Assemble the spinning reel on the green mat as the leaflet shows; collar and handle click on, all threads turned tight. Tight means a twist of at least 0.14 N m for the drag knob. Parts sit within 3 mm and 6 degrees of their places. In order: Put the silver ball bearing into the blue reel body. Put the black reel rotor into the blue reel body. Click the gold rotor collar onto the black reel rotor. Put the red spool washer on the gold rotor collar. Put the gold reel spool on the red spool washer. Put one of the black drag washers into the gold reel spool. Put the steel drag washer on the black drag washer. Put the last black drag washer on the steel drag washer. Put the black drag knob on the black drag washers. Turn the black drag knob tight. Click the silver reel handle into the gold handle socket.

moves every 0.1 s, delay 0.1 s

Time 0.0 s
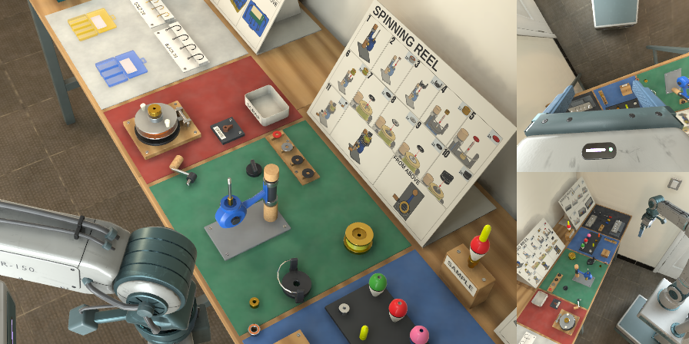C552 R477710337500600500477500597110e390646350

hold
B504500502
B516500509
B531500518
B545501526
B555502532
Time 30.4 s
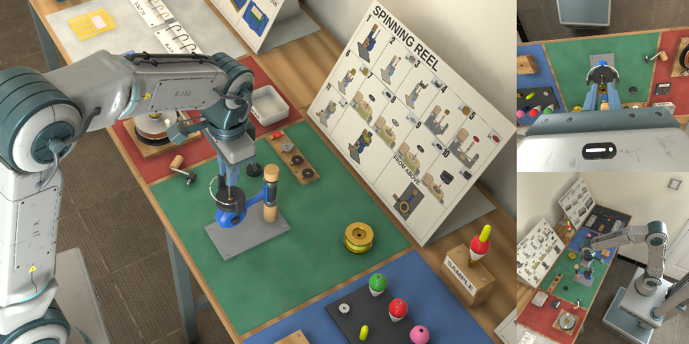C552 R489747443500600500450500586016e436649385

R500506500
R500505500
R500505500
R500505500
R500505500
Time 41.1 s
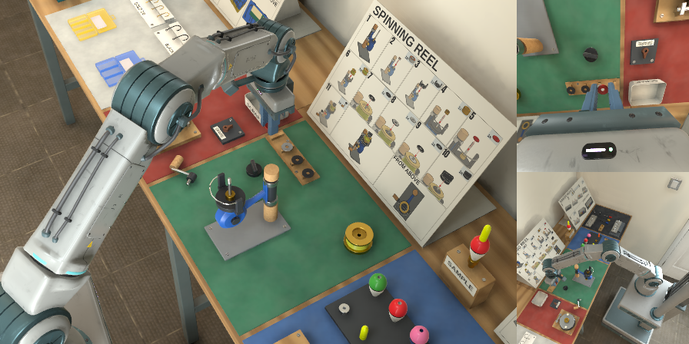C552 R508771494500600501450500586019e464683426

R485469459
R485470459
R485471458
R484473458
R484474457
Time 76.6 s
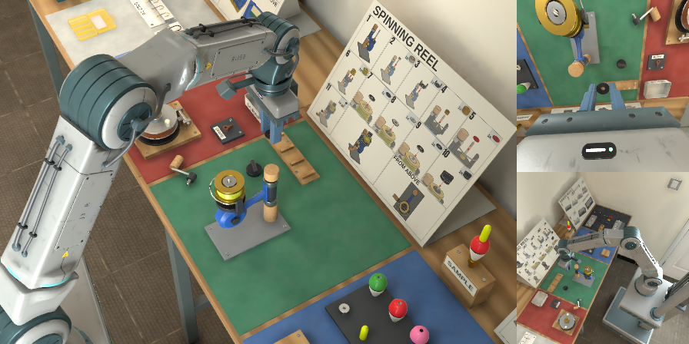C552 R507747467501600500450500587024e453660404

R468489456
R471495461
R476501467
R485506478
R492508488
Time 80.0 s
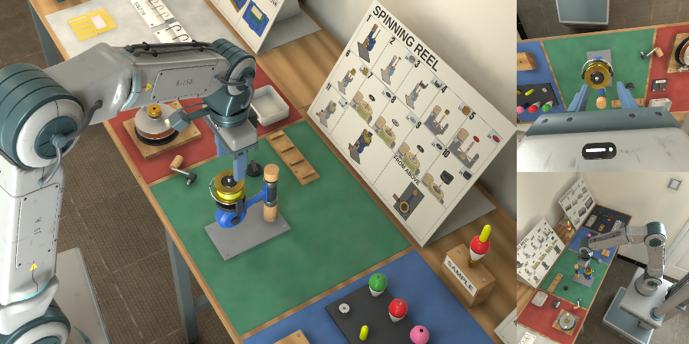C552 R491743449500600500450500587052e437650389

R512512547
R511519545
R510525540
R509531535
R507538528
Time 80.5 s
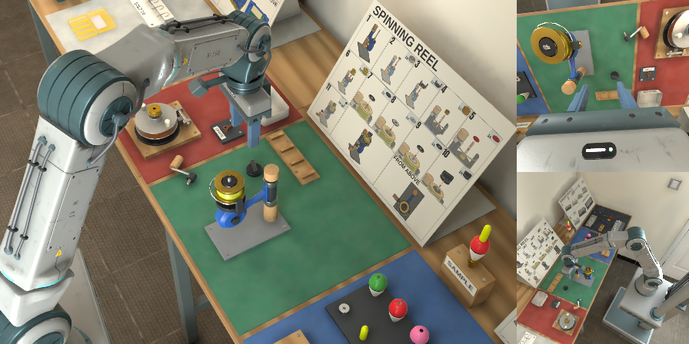C552 R497750472500600499450500587052e450660405

R506544523
R505547517
R504548512
R502543506
R500535503
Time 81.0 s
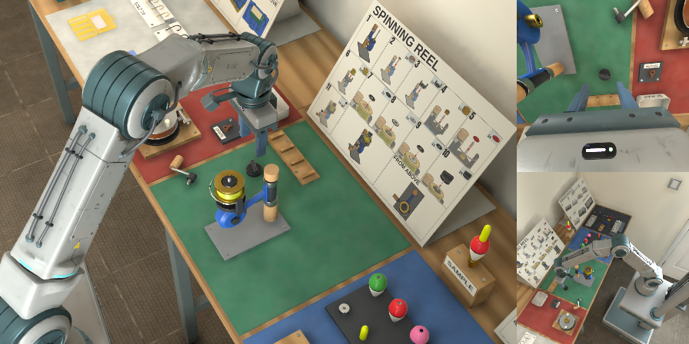C552 R500773484500600500450500587052e458672419

R500524501
R500515500
R500508500
hold
R500500500
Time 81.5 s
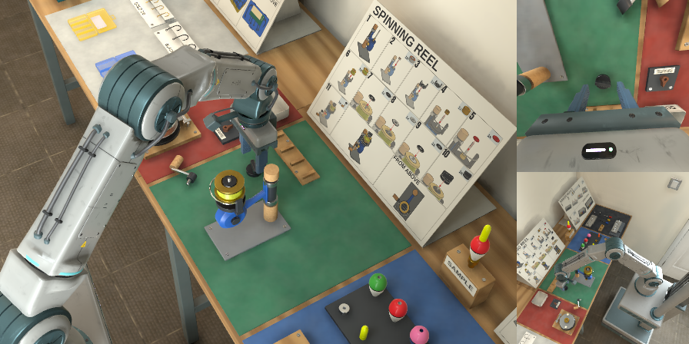C552 R500785485500600500450500587052e461677423

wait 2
R501505500
R501511500
R501515500
R500515500
R500512500
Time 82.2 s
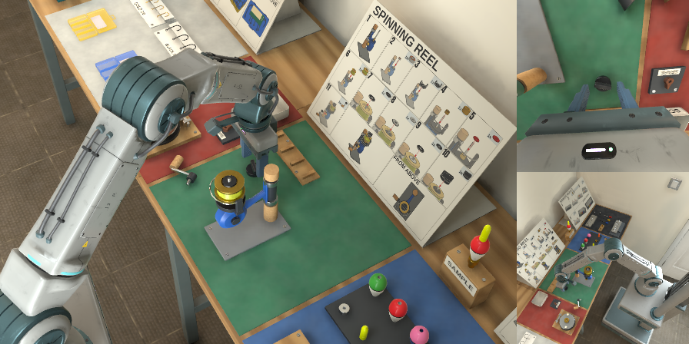C552 R500790485500600500450500587052e463680425

R500509500
hold
hold
hold
R500500500500499500460
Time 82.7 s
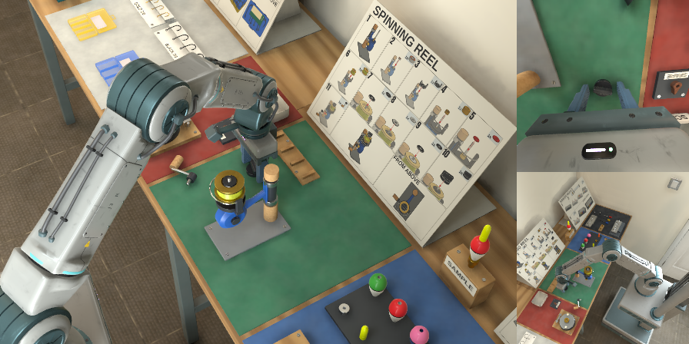C552 R500793485500600500450500587052e463681425

R500500500500499500460
R500500500500500500460
R500500500500500500490
R500500500500500500490
R500500500500500500490
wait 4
R500490500
R500478499
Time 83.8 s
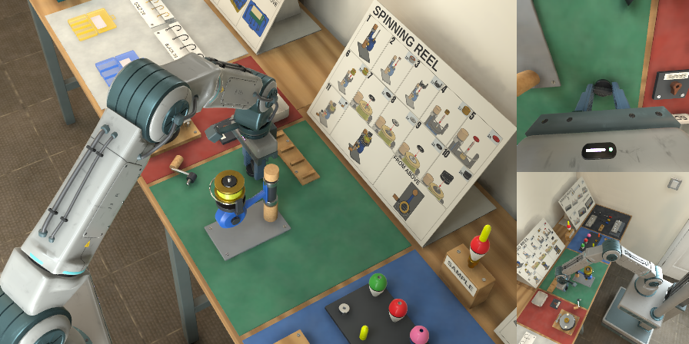C552 R500793485500600500450500586034e463681425

R499464497
R498456493
R497451488
R496451483
R495453477
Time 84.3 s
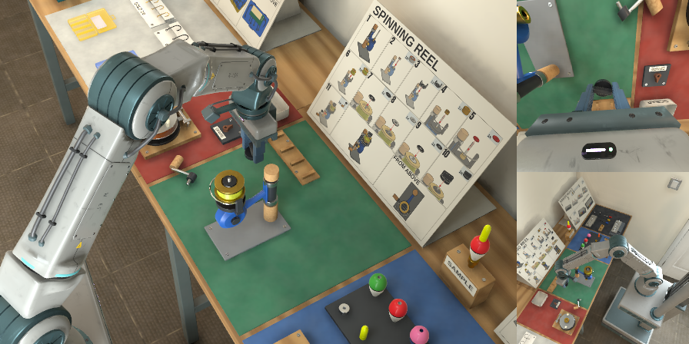C552 R499772481500600500450500586034e457669415

R493455472
R492458468
R491461465
R490464462
R489467459
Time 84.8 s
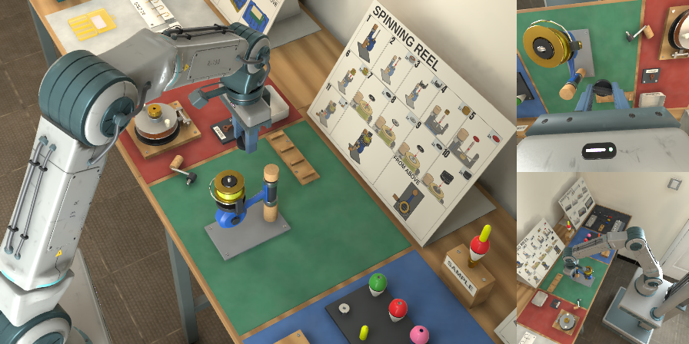C552 R495749465500600500450500586034e445655399

R489473458
R490480460
R492494467
R494507475
R497514486
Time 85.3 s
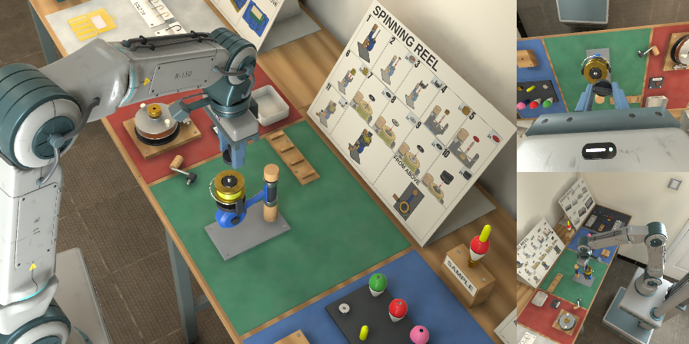C552 R490739447500600500450500586034e435649386

R499513494
R500508498
R500503500
hold
hold
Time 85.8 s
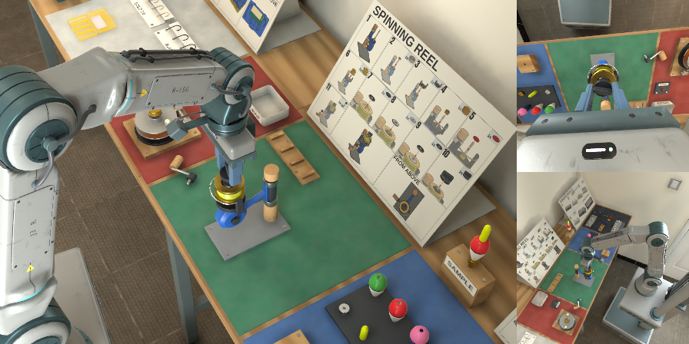C552 R489745443500600500450500586034e435648386

R500501500
R500503500
R500505501
R500505501
R500505500
R499505499
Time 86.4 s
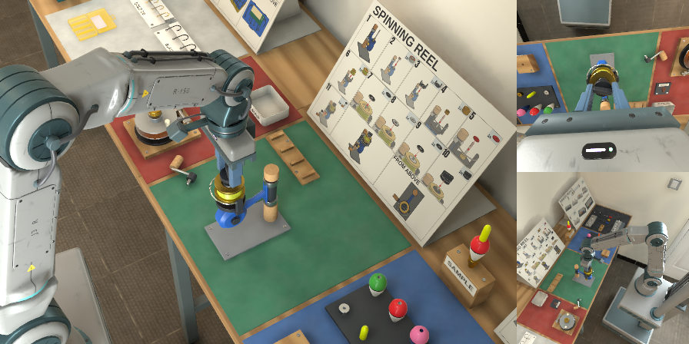C552 R489746443500600500450500586034e435649386

R500504499
R500502501501500500500
hold
hold
R500501501501521500500
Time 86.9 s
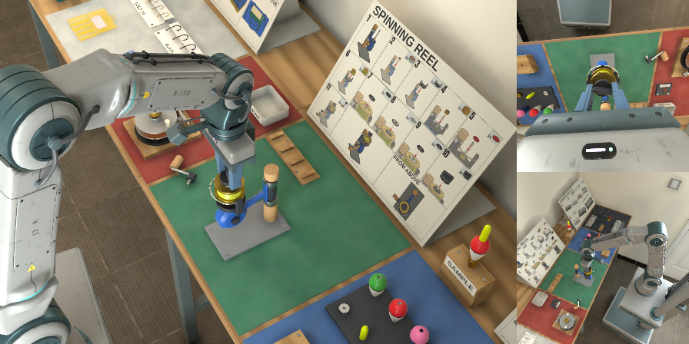C552 R489747443500600500450500586034e436649386

R500501500500543500500
R500501500500552500500
R500501501500552500500
R500501501500553500500
R500501501500553500500
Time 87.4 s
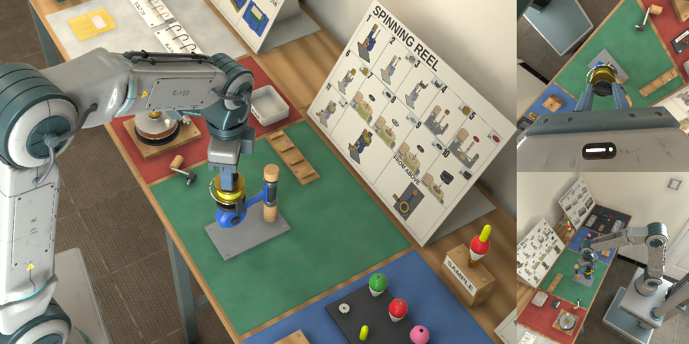C552 R489747443500600500532500595034e435649388

R500501501500553500500
R500501501500553500500
R500501501500552500500
R500501501500552500500
R500501501500553500500
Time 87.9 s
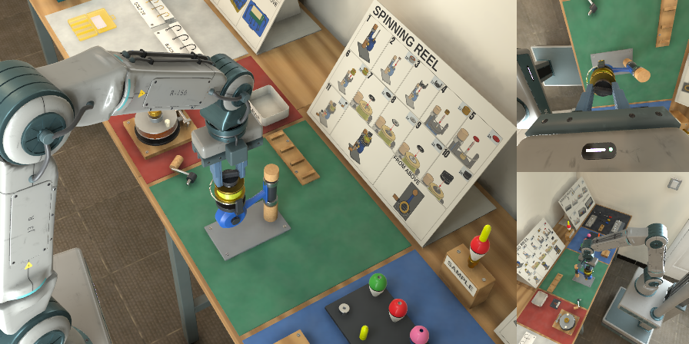C552 R489747443500600501593500538034e434649388

R500501501500553500500
R500501501499552500500
R500501501499549501500
R500501501500532500500
hold
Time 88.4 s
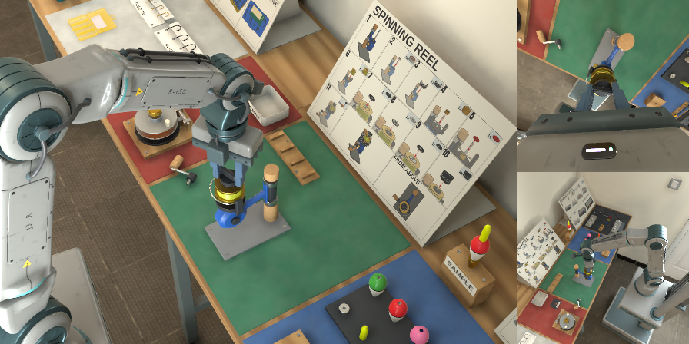C552 R489747443500600500587500451034e432649390

R500501501500502500500
hold
R500500500
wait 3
R500500500500500500510
R500500500500500500508
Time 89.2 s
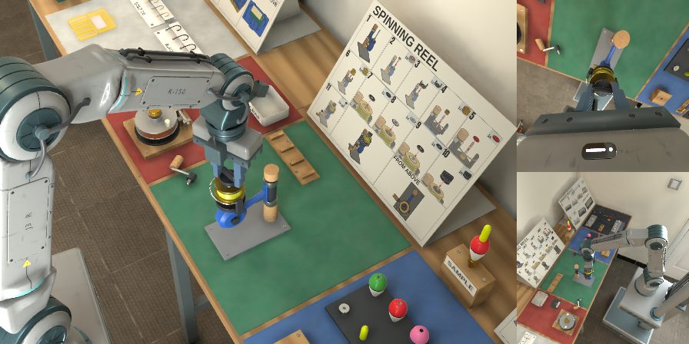C552 R489747443500600500585500447034e432649390

hold
hold
R500500500500498500500
R500500500500482500500
R500501500500461500500
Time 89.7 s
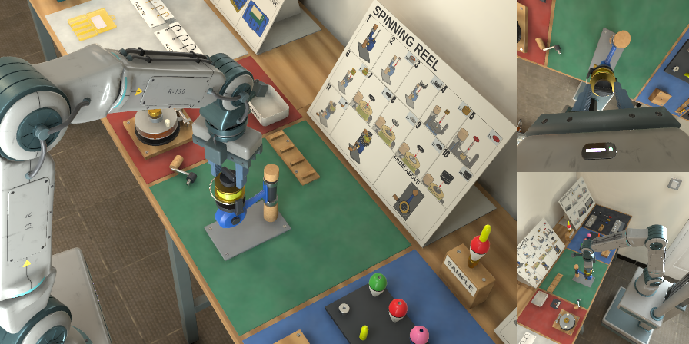C552 R489748443500600500589500455042e432649390

R500501500501448500500
R500500500501445500500
R500499500500445500500
R500499500500445500500
R500500500500444500500
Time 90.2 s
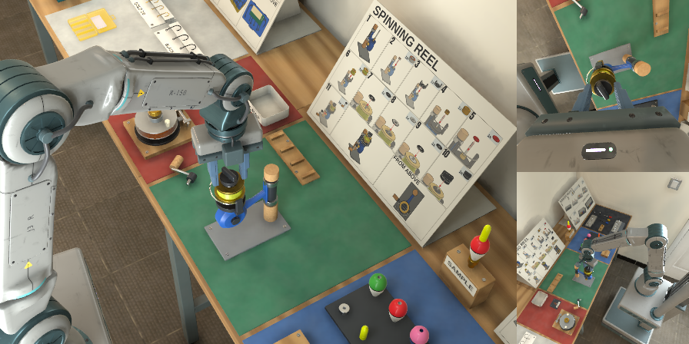C552 R489748443500600500592500540042e433649389

R500500500500444500500
R500500500500445500500
R500500500500445500500
R500500500500445500500
R500500500500445500500
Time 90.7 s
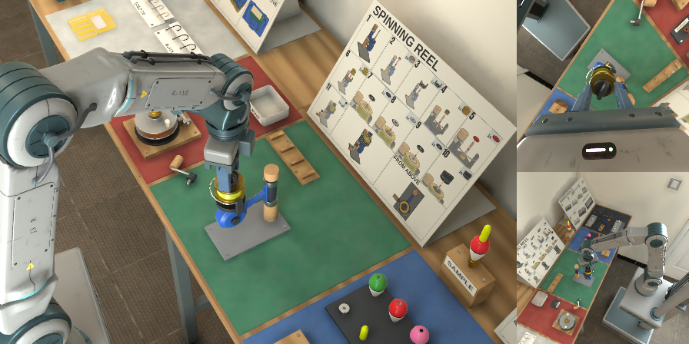C552 R489748443500600500515500599042e435649387

R500500500500445500500
R500500500500445500500
R500500500500445500500
R500500500500444500500
R500500500500444500500
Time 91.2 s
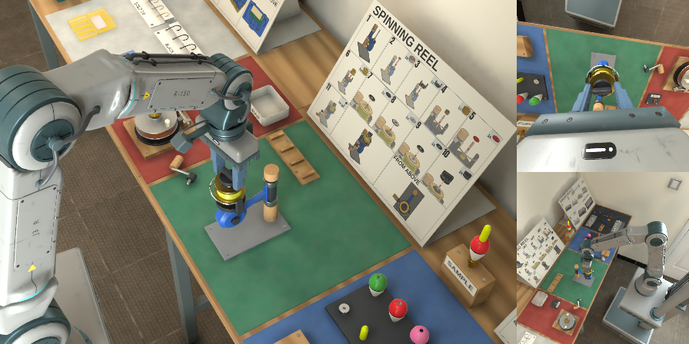C552 R489748443500600500425500566042e436649386

R500500499500445500500
R500499499500445500500
R500499500501445500500
R500500500501445500500
R500500500500445500500
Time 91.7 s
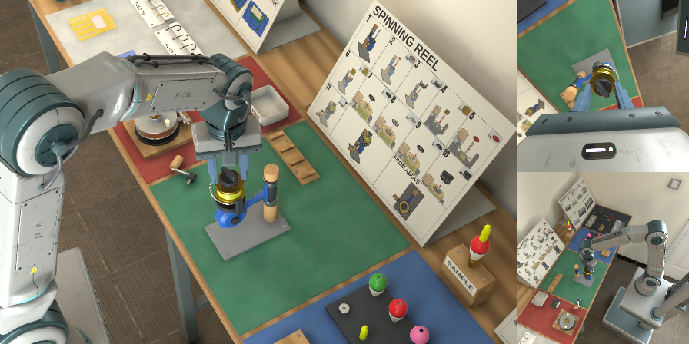C552 R489747443500600501404500472042e437649385

R500500500500444500500
R500500500500444500500
R500500499500445500500
R500499500500445500500
R500499500501445500500
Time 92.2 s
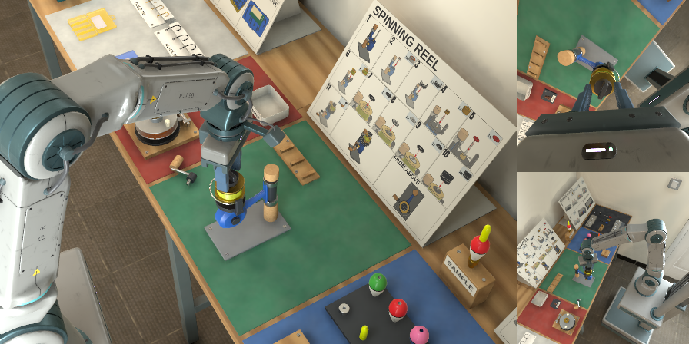C552 R489747443500600500482500402042e439649383

R500500500501446500500
R500500500500463500500
R500500500500484500500
R500500500
R500500499500500500460
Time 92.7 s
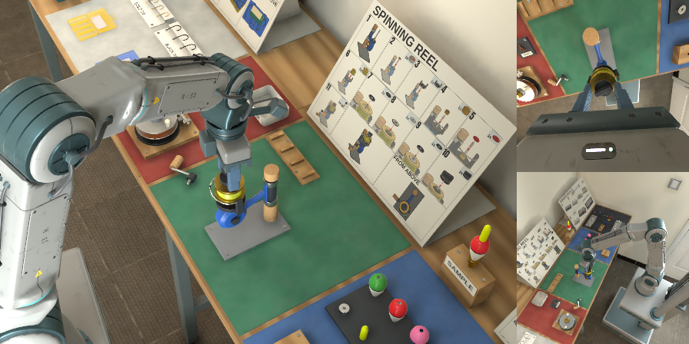C552 R489747443500600500535500406042e441649382

R500500500500501500460
R500500501500500500490
R500500501500500500490
R500500501500502500490
R500500501500519500500
R500500500500540500500
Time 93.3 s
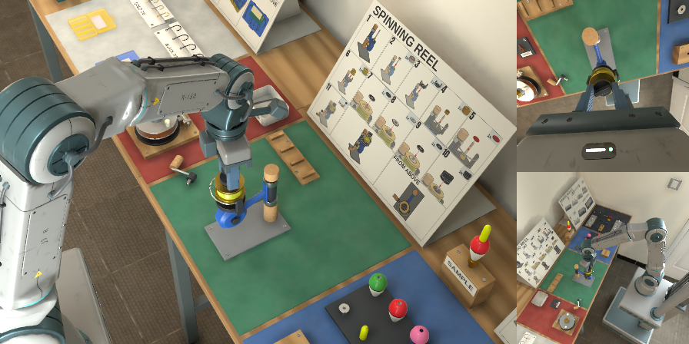C552 R489747443500600500534500406033e441649382

R500500500500553500500
R500500500500556500500
R500500500499556500500
R500500500499556500500
R500500500499556500500
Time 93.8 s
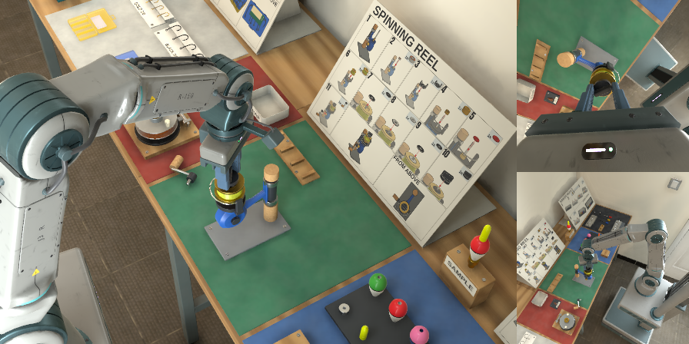C552 R489747443500600501449501414033e439649383

R500500500499556501500
R500500500499556501500
R500500500499556501500
R500500500500556501500
R500500500500556501500
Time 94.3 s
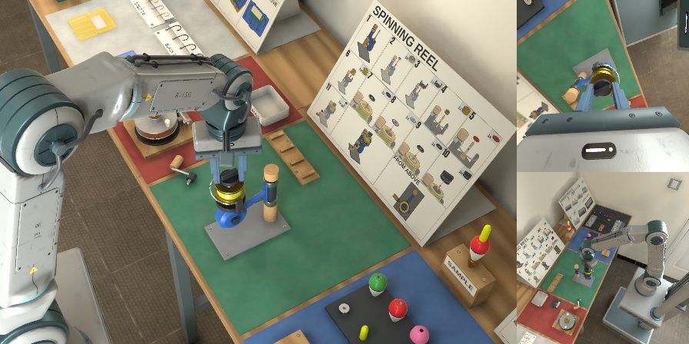C552 R489747443501600501400501498033e437649385

R500500500500556501500
R500500500500556501500
R500500500500556501500
R500500501500556501500
R500500501500556501500
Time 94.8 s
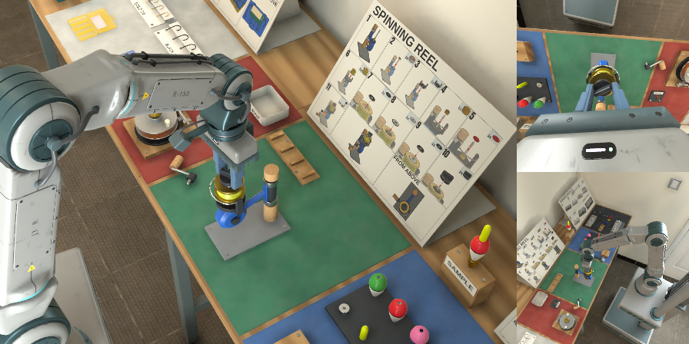C552 R489747443501600500454500589033e435649387

R500500501500556501500
R500500501500556500500
R500500501500556500500
R500500501500556500500
R500500501500556500500
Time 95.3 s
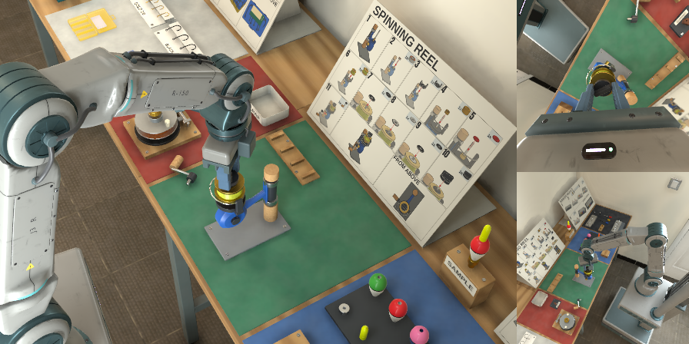C552 R489748443500600500542500591033e435649388

R500500501500556500500
R500499501500556500500
R500499501500556500500
R500499501500556500500
R500499501500556500500
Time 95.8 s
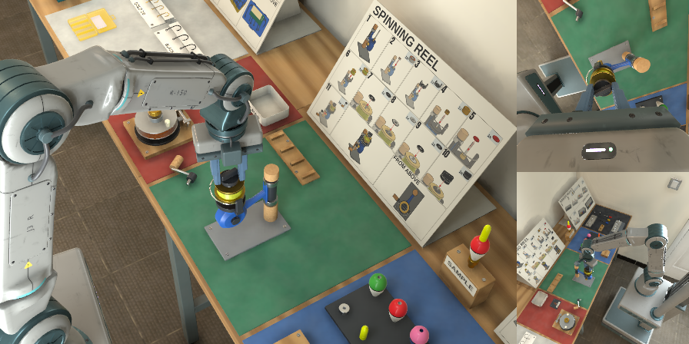C552 R489748443500600501599500512033e433649389

R500499501500555500500
R500499501500538501500
R500499501500516501500
hold
R500499501500500500500
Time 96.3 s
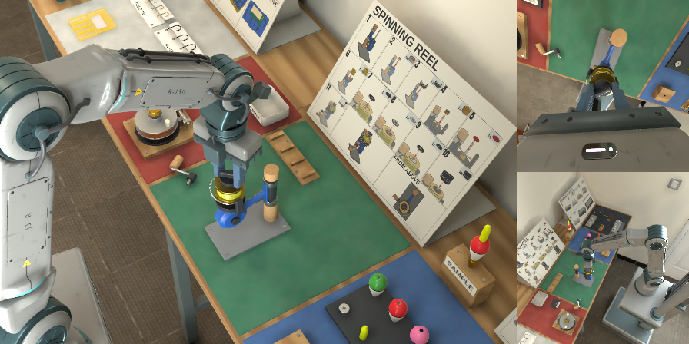C552 R489748443500600500581500441033e432649390

hold
hold
R500499501500499500510
R500499501500499500509
R500500500500498500500
R500500499500481500500
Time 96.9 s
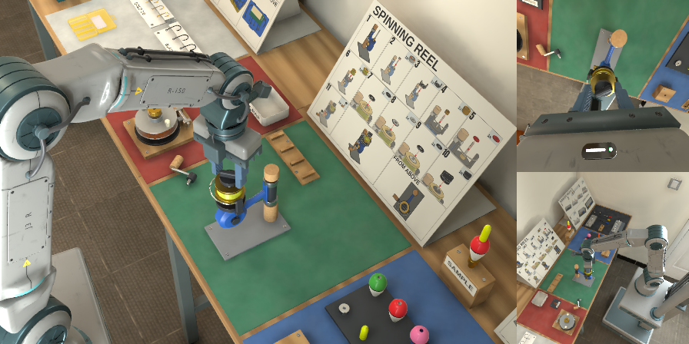C552 R489747443500600500581500441042e432649390

R500500499500460500500
R500500500500448500500
R500500500500444500500
R500500500500444500500
R500500500500444501500
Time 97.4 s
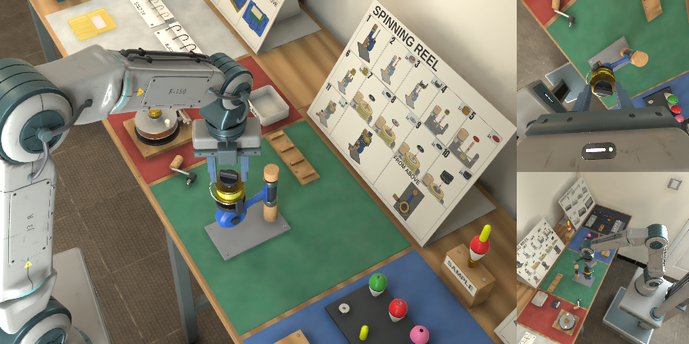C552 R489747443501600500599499515042e433649389

R500500500500444501500
R500500500501444500500
R500500499501444500500
R500500499500444500500
R500500500500444500500
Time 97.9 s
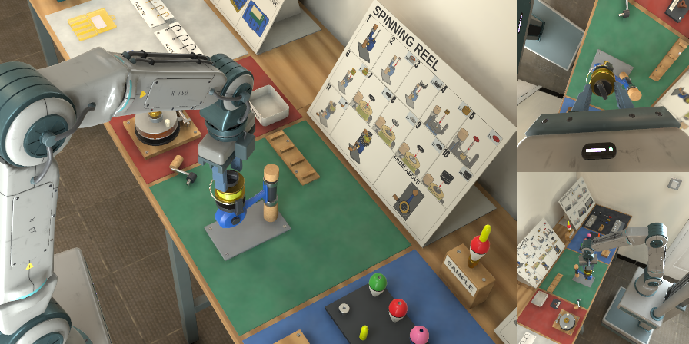C552 R489747443500600501539500592042e434649388

R500500500500444500500
R500499500500444500500
R500500500500444500500
R500500500501444500500
R500500500501444500500
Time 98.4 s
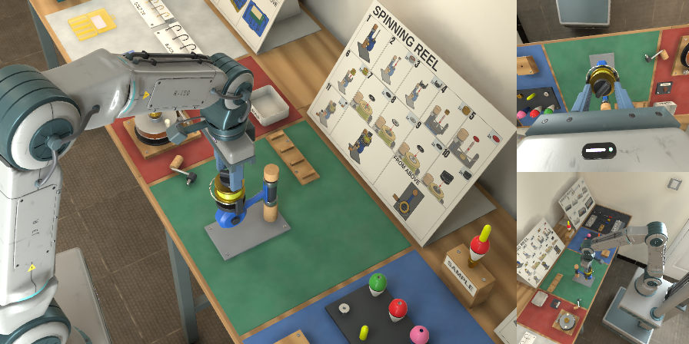C552 R489748443500600500434500576042e436649386

R500500500500444500500
R500500500500444500500
R500500500500444500500
R500500500500444500500
R500500500500444500500
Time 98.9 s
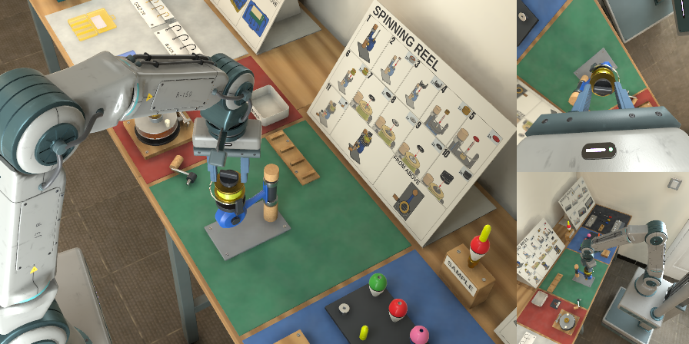C552 R489747443500600500400500494042e437649385

R500500500501444500500
R500500499501444500500
R500500499500444500500
R500500500500444499500
R500499500501444500500
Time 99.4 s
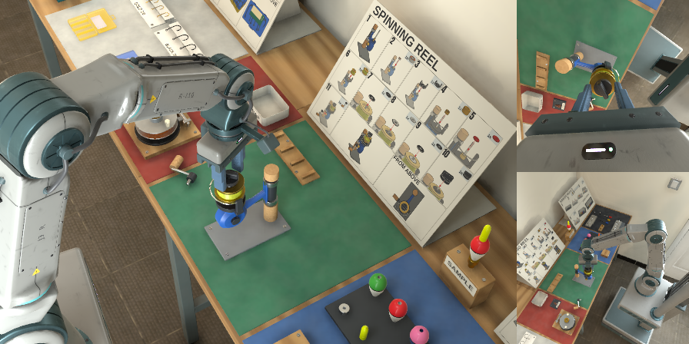C552 R489748443500600500462500408042e439649383

R500499500501444500500
R500500500501445500500
R500500500500462500500
R500500500500484500500
R500500500
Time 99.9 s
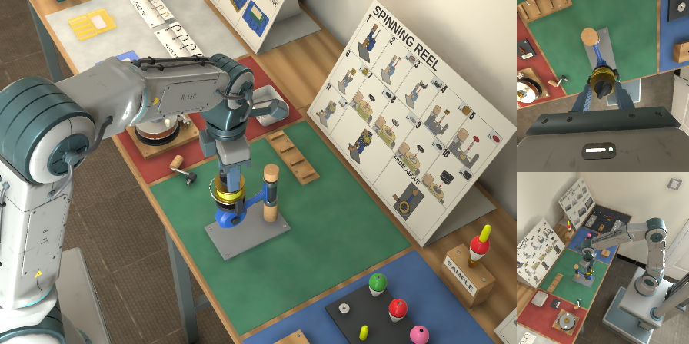C552 R489747443500600500535500406042e441649382

R500500500500500500460
R500500500500500500460
R500500500500500500460
hold
R500500501500502500500
R500500500500519500500
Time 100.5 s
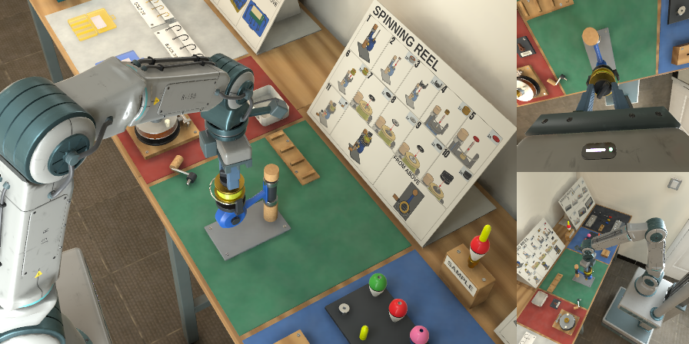C552 R489747443500600500535500407032e441649382

R500500500500540500500
R500500500500553500500
R500500501500556500500
R500500501500556500500
R500500501500556500500
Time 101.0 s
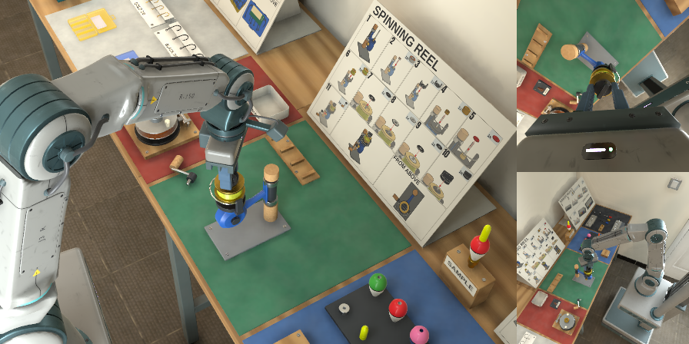C552 R489747443500600500468500405032e439649383

R500500501499556500500
R500500501499556500500
R500500500500556500500
R500500500500556501500
R500500501500556501500
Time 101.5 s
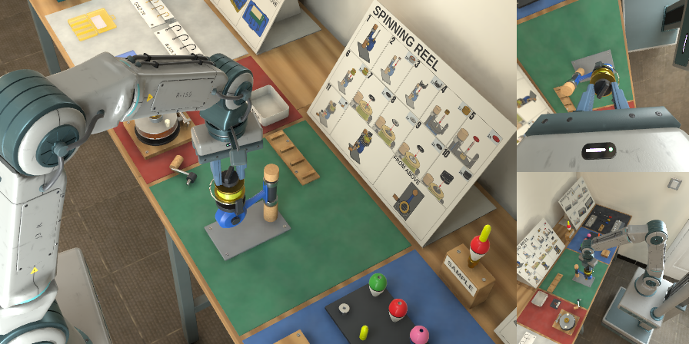C552 R489747443501600500403501477032e437649384

R500500501500556500500
R500500501500556500500
R500500501500556501500
R500500501500556501500
R500500501500556500500
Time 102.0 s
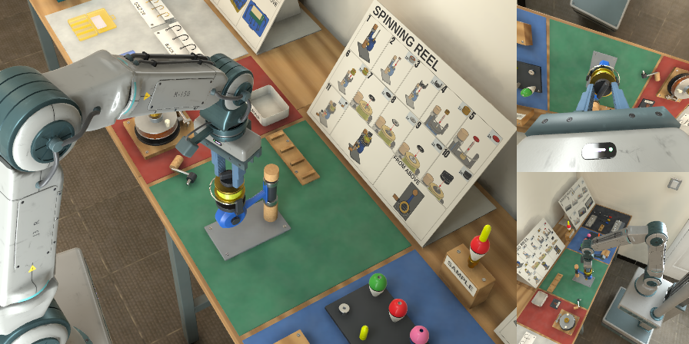C552 R489747443500600500429500571032e436649386

R500500501500556500500
R500500501500556500500
R500500501500556500500
R500500501500556500500
R500500501500556500500
